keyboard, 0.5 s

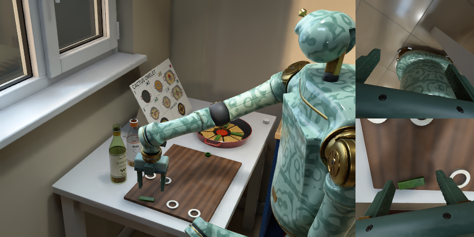R -60 838 1088, 1 100 1, 99 0 -17, 70. L 92 953 764, 0 100 0, 4 0 100, 110. Base. Camera 1662, 2 46 89, 100 -4 0

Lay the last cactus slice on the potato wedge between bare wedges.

R> a14 f6 s16
